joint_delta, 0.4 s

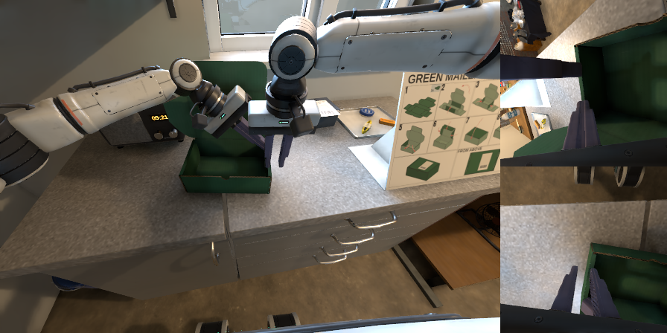R joints 112 28 -102 103 100 -84 78, 460 -95 89, 14 -3 -99, 9 100 -1, 23. L joints 88 19 -86 72 120 -61 40, 532 -80 86, -6 -70 -71, 5 71 -71, 0. Torso joints 310. Base. Head -5 47. Camera 147 -6 409, 68 -6 -73, -8 -100 0

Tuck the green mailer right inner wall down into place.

R488496492497491507500501 L511503498500502478506500 T499 B500500500
